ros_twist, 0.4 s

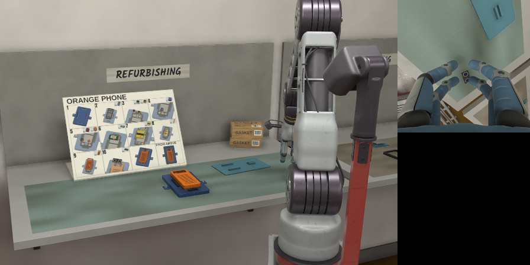R 357 -485 88, 3 -31 -95, 1 -95 31, 19, tips 18 -18 147, 18 18 147, -18 18 146, -18 -17 146. Base. Camera 436 1169 661, 14 -95 -29, -99 -14 1

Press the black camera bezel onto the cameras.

twist: {linear: {x: -0.159, y: -0.052, z: -0.050}, angular: {x: -0.03, y: 0.26, z: 0.46}}
gripper: {position: 0.019}
thumb: {thumb_x: 0.000, thumb_y: 0.000, thumb_z: 0.000}
index: {index_x: 0.000, index_y: 0.000, index_z: 0.000}
middle: {middle_x: 0.000, middle_y: 0.000, middle_z: 0.000}
ring: {ring_x: 0.000, ring_y: 0.000, ring_z: 0.000}
cmd_vel: {linear: {x: 0.000, y: 0.000}, angular: {z: 0.000}}
